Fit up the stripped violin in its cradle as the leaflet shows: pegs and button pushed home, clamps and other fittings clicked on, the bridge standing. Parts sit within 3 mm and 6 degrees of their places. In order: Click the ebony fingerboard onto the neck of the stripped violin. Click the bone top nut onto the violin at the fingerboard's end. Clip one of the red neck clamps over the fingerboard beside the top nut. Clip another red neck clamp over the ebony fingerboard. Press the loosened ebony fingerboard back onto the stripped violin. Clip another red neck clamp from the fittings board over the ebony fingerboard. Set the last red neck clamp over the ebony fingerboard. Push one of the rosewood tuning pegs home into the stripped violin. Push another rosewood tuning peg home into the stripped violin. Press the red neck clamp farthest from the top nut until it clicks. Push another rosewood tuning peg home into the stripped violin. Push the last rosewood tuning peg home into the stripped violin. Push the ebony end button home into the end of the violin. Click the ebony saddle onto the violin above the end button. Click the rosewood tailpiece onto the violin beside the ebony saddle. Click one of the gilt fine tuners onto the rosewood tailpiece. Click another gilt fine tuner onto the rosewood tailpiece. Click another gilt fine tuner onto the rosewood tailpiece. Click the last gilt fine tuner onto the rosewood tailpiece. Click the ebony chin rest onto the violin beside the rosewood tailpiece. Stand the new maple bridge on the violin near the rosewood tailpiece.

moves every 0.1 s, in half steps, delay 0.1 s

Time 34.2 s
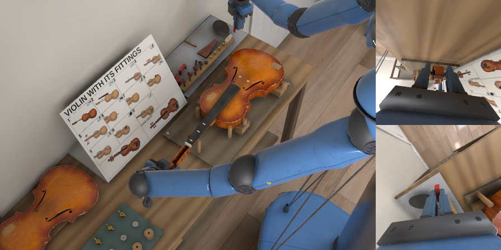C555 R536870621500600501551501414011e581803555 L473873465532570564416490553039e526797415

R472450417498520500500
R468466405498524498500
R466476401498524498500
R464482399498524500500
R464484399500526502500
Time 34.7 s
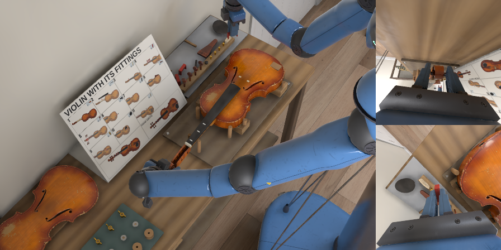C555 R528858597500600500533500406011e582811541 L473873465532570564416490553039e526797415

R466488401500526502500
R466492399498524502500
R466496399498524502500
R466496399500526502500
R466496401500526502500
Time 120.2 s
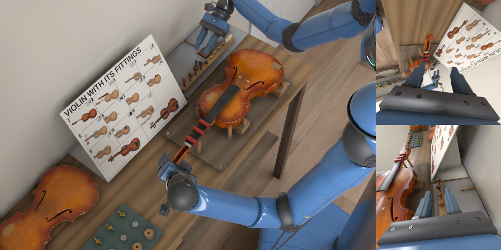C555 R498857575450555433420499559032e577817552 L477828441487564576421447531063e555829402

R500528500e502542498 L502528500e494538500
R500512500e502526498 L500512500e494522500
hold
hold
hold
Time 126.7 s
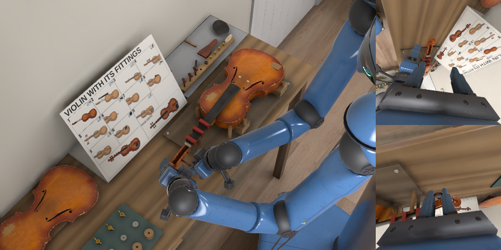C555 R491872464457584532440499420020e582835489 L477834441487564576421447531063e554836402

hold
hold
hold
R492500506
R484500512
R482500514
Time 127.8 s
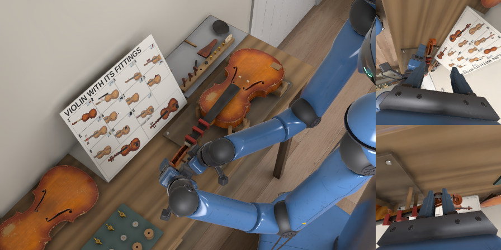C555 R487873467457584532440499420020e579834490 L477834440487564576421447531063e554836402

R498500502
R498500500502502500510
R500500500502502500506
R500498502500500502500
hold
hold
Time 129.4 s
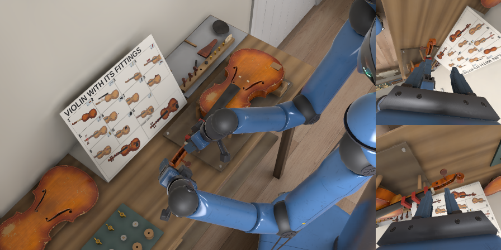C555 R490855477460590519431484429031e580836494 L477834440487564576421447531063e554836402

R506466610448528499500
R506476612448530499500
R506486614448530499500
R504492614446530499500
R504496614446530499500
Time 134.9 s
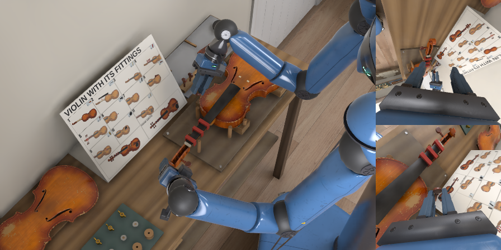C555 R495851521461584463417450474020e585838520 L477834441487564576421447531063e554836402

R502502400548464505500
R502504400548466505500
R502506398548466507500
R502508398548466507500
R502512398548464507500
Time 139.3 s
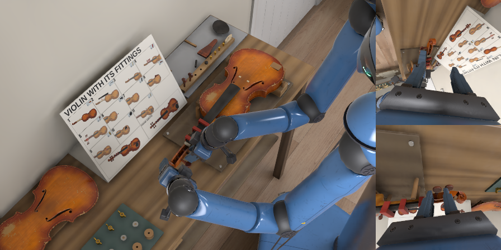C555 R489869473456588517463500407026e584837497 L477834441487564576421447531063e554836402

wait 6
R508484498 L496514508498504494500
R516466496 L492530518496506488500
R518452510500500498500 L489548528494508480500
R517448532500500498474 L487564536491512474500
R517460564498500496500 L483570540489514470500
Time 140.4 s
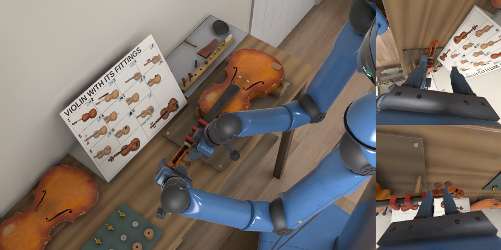C555 R492862474457589517463500407026e585838497 L476840444496567574418455536063e550835403

R520480590498502494500 L483572540489514470500
R520488602498502492500 L483570540489514470500
R518490596498502494500 L485566538489512472500
R513496568500502496500 L489552530492508478500
R509506538 L492536518494506486500
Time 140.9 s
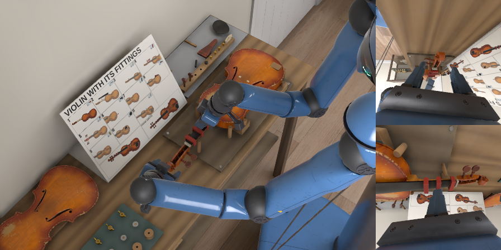C555 R497856496461591515462499407000e588839504 L471859455525570567415483550063e536826409

R504506514500500498500 L496518508496504494500
hold
hold
hold
hold
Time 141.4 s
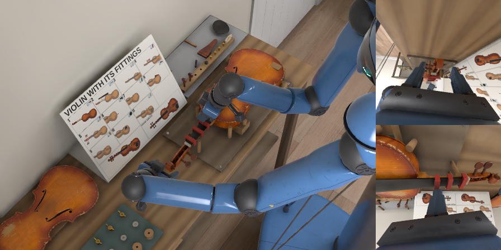C555 R498857501463592515462500408000e589840506 L470864458532570563416490553063e531823411

hold
hold
L504510508
L508522518
L513530526502498500500
L513530528
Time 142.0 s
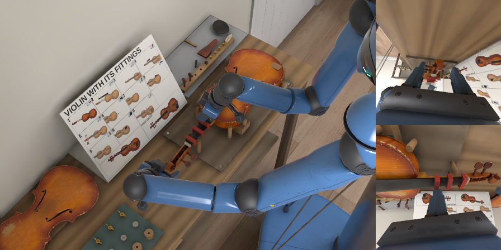C555 R498857501463592515462500408000e589840506 L471867460532570564416490553063e531823412

L510524522
L506516516500500500500
L504508508
hold
hold
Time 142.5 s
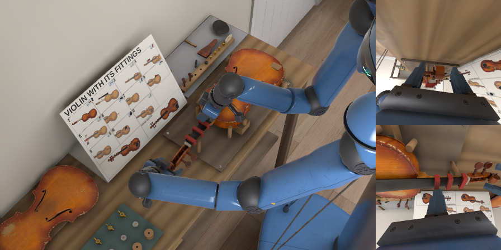C555 R498857501463592515462500408000e589840506 L473873465532570564415490552063e533824414

L500500500500500500460
L500500500500500500460
L500500500500500500460
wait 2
L500498500500500500460
L500498500500500500490
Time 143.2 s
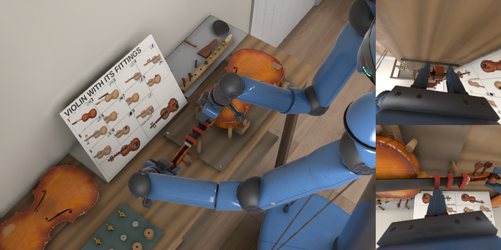C555 R498857501463592515462500408000e589840506 L473873465532570564415490552039e533824414

L500498500500500500490
L500498500500500500490
hold
hold
hold
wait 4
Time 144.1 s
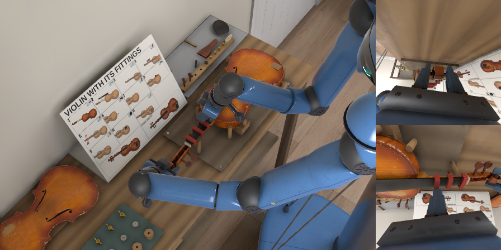C555 R498857501463592515462500408000e589840506 L473873465532570564415490552039e533824414

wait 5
R502506500
R502514500
R502516500
R500512500
hold
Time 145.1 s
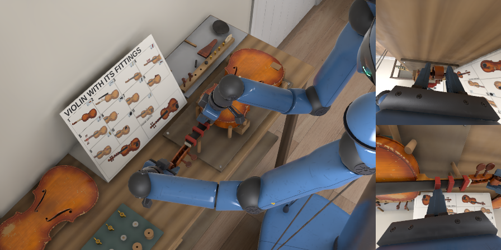C555 R498859501462591515462500408000e591840506 L473873465532570564415490552039e533824414

hold
hold
R500512502
R502518502
R500522502
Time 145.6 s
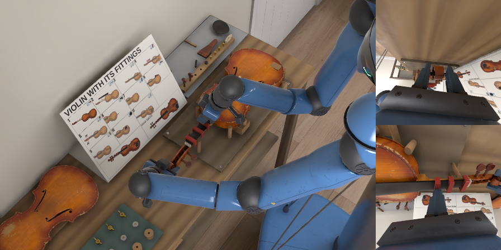C555 R498859501462591515462500408000e591840506 L473873465532570564415490552039e533824414

R500528502 L500496500
L500494500
R500528502
hold
hold
R500522502
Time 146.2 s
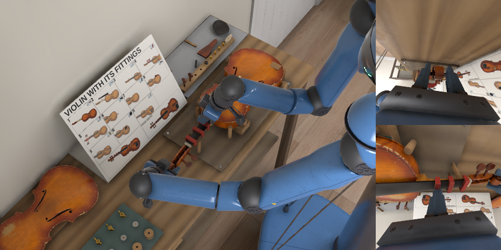C555 R498859501462591515462499408000e591840506 L473873465531570564415490552039e533824414

R500516502 L498498502
R500512502
R500506502
R500504502
L500498500
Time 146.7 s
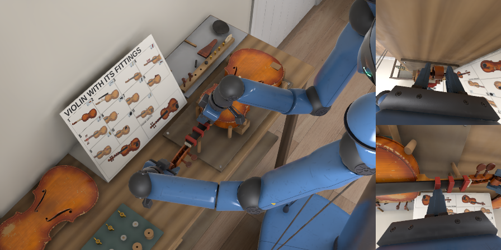C555 R498859501462591515462500408000e591840506 L473873465531570564415490552039e533824414

hold
hold
hold
R502496500
R502488500
R500488500
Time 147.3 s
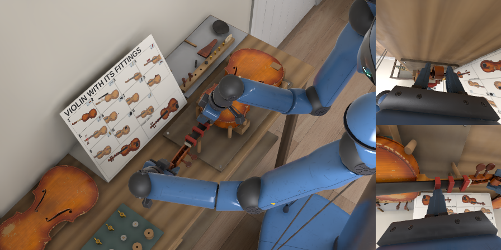C555 R498859501463592515462500408000e591840506 L473873465532570564415490552039e533824414

hold
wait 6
L500500500500500500523
hold
hold
hold
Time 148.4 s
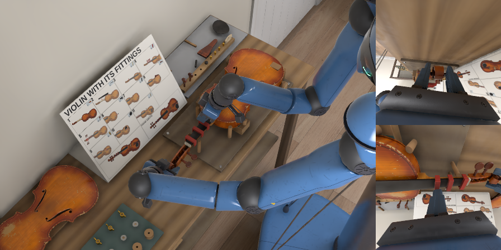C555 R498858501463592515462500408000e590840506 L473873465532570564415490552039e533824414

hold
hold
hold
hold
R500478500 L494486488
R500460500 L487472476
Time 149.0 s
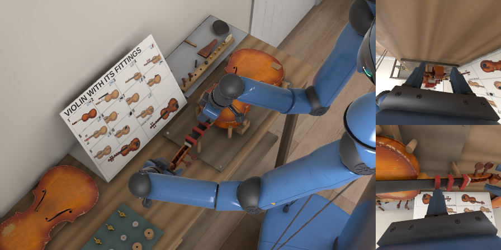C555 R498858501463592515462500408000e590840506 L473873465532570564415490552062e533824414

R500452500 L485452466502500504500
R502456500 L485434466506500510500
R502472500 L490422478508500520500
L498418492511500528500
L504432500510500524500
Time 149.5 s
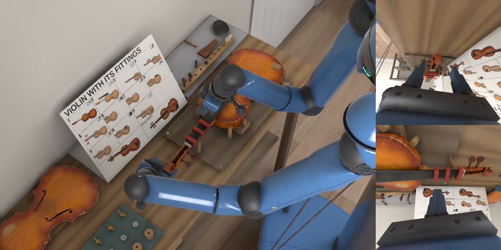C555 R498847501463592515462500408000e585839505 L469858458525570567416481551062e534825410

L502452502508500518500
L500474502
hold
hold
hold
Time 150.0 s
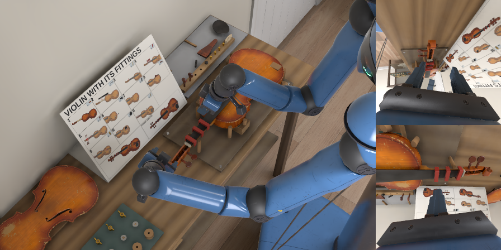C555 R498847501463592515462500408000e585838505 L469847458516569571420467550062e537827409

B500500501
B499498511
B497495528
B496492544
B495490553
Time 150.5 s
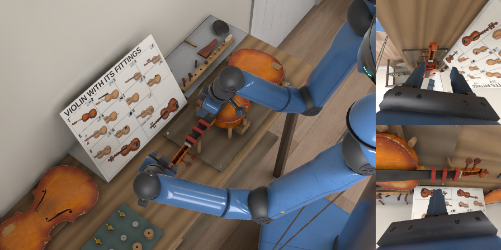C555 R497847498462592514465500406000e584839504 L470847453513569571418467547062e540827407

B495490554
B495492546
B497495530
B499498512
hold
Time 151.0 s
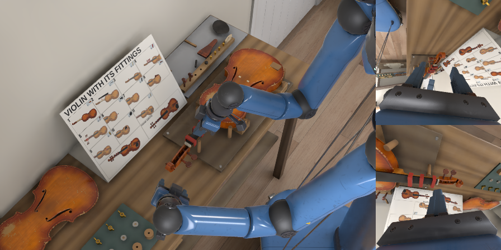C555 R495847480460591507482500402000e578838501 L476847431500569573411467532062e552827398

hold
hold
hold
hold
hold
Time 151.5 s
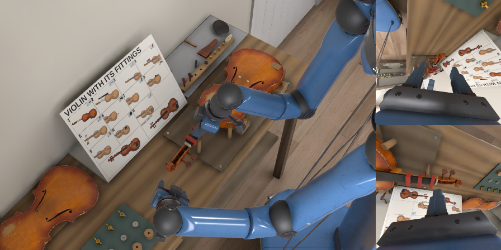C555 R494847480460592507482500402000e578838501 L475847431500569573411467532062e552827398

hold
R499500504500500500532 L500498502
R498500518 L500488508499500504500
R499498536498498502500 L504474519500500508500
R497500565491488504500 L508456532501502515500
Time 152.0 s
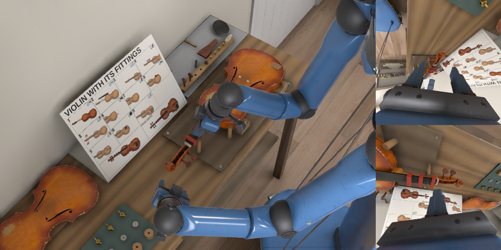C555 R494847481460592507482500402000e579839502 L475846431500569573411466532062e552828398

R494502591484478507500 L508444542502502519500
R492506602478470510500 L507450538501502516500
R492510602471464513500 L505466525500500510500
R493514598469460514500 L502484513501500506500
R493514597468458516500
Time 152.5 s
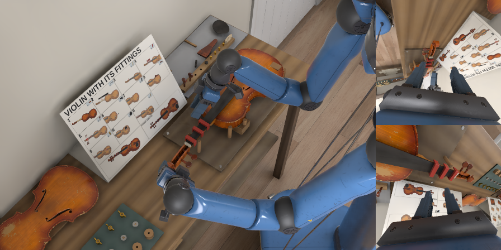C555 R492849505455587481506482402032e586841512 L477834440491568573417454532062e554829401

R493514598468458516500
R492514600470460517500
R492514600472458519500
R492514600473458521500
R493514597480460529500
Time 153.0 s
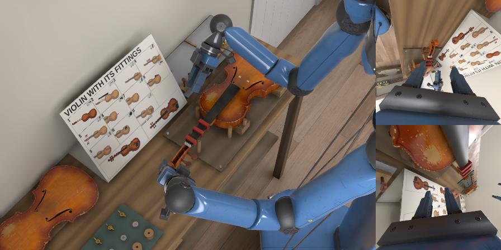C555 R490853532459569440547459421032e579838527 L477834440490567573418453532062e555829401

R494514591487464534500
R496520581489474516500
R496526573487484495500
R497528558489492486500
R499528536493498484500
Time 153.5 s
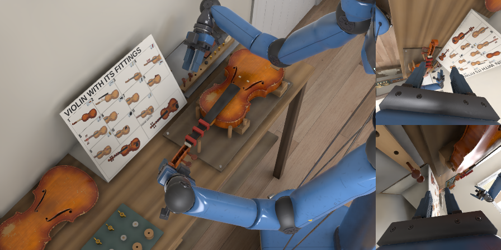C555 R489858556469550419573458446032e565826548 L477834440490567573418453532062e555829401

R501524516496500489500
R501512504
R500504500500500498500
hold
R500500500
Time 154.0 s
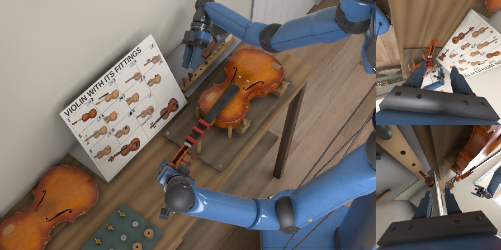C555 R488863561474549417570450449032e559819555 L477834440490567573418453532062e555829401

hold
hold
hold
hold
R502512500
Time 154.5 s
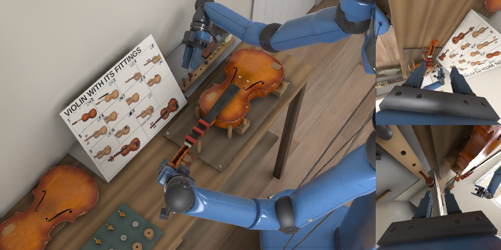C555 R488863561474549417570450449032e559819555 L477834440490567573418453532062e555829401

R502526500
R502536500
R502538502
R502532500
R500522500
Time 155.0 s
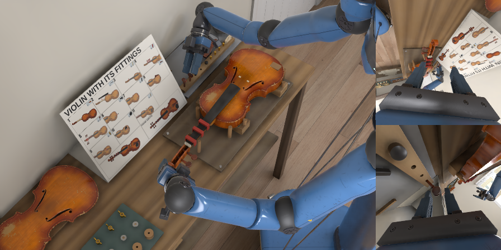C555 R489871561474549417570450449032e558817557 L477834440490567573418453532062e555829401

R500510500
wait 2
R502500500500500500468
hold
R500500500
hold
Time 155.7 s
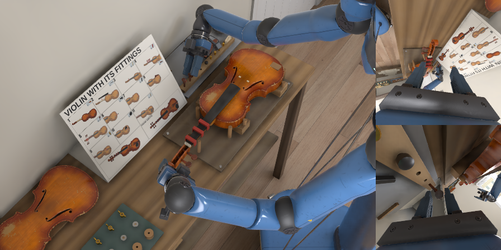C555 R489873561474549417570450449032e557815558 L477834440490567573418453532062e555829401

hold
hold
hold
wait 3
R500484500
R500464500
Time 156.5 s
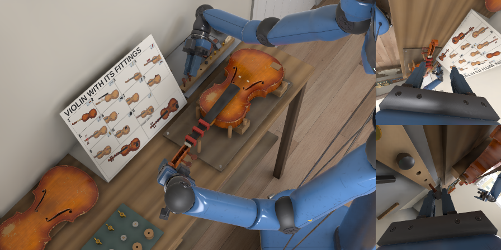C555 R489873561474549417570450449020e557815558 L477834440490567573418453532062e555829401

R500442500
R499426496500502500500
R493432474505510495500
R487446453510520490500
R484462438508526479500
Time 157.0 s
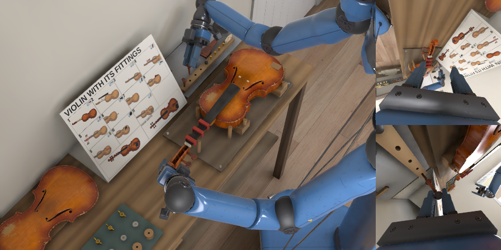C555 R488858560472551419567450445020e562822552 L477834441490567573418453532062e555829401

R479480433503528466500
R477494430499530455500
R479500433498530451500
R479504433500530449500
R477506430502532449500
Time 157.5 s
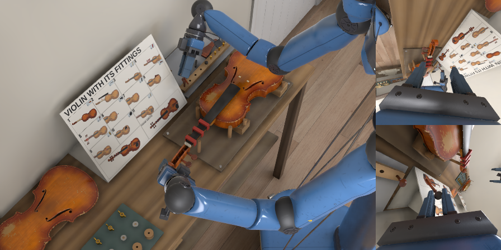C555 R482853542472565429530436430020e564829539 L477834440490567573418453532062e555829401

R478506424503534452500
R477504422505534454500
R475506420505534452500
R475504420507534453500
R475504420507534453500
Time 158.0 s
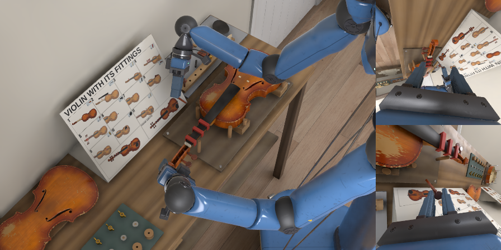C555 R476855521484578439477437426020e558829529 L477834440490567573418453532062e555829401

R475504420505536452500
R475506422505536452500
R477514422507534453500
R477522422507534454500
R475528420507536454500
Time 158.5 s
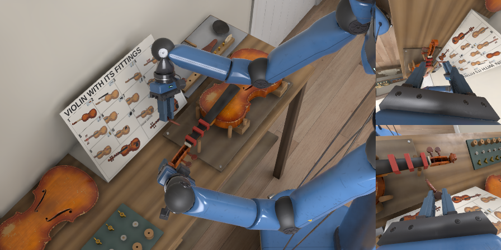C555 R469857499504585447430464438020e545821519 L477834440490567573418453532062e555829401

R477536428506532458500
R481542441505526466500
R485546452503522472500
R494542470503514482500
R500534488
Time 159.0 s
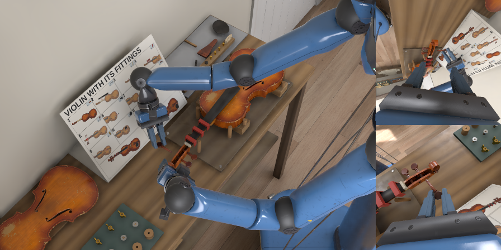C555 R463868480521583448409497459020e530807511 L477834440490567573418453532062e555829401

R502522498500502500500
hold
R500500500500500500500
R500498500
hold
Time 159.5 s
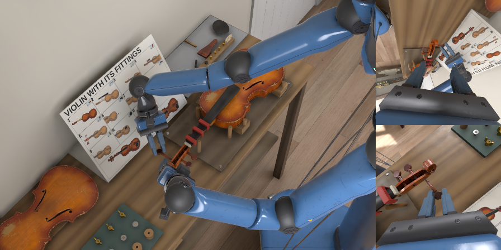C555 R463873479521583448408500462020e528803511 L477834440490567573418453532062e555829401

hold
hold
hold
hold
R507500497500498500500
R511498494
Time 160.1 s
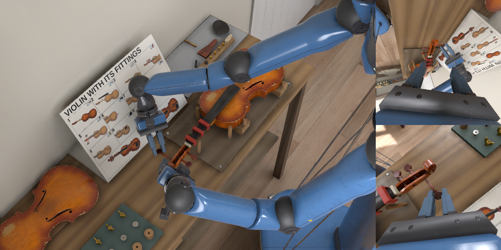C555 R463873479522583448408500462020e528803511 L477834440490567573418453532062e555829401

R514498493502498502500
R514498493
R509500496500500500500
hold
hold
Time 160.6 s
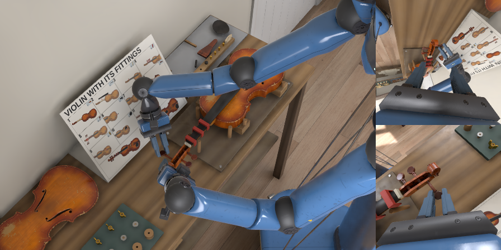C555 R466873477522583449408500460020e532809510 L477834440490567573418453532062e555829401

hold
R507500493
R517498487
R521498486
R517500487
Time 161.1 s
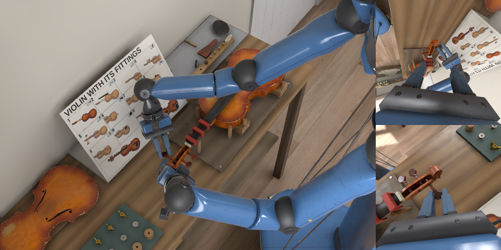C555 R468873476522583449408500461020e534811509 L477834440490567573418453532062e555829401

R510500492
R505500497
hold
hold
hold
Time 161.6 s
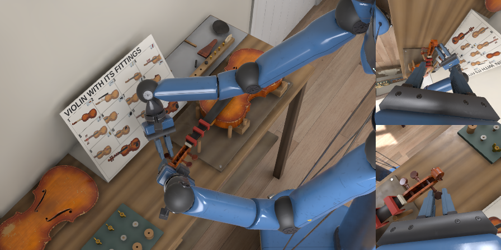C555 R470873475521583449408499461020e537814508 L477834441490567573418453532062e555829401

R502500498500498500510
R502500498500498500506
hold
hold
hold
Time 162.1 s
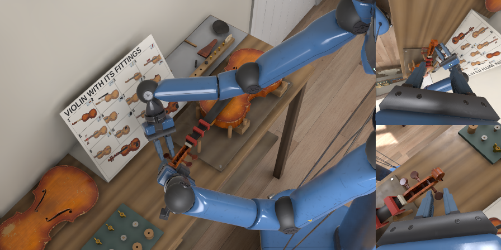C555 R470873474522583449408499460026e537814508 L477834440490567573418453532062e555829401

hold
hold
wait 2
R496482511
R491464523500500502506
R497446538498490512500
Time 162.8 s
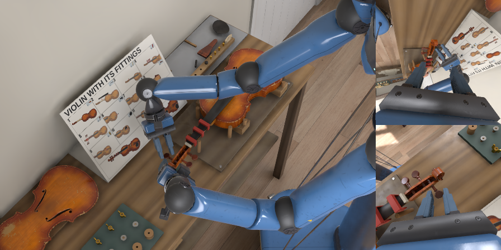C555 R469870476521583449408499460026e536814509 L477834440490567573418453532062e555829401

R506440554495480524500
R512450565493470537500
R516466573491464545500
R516478574492462549500
R516484576492462549500
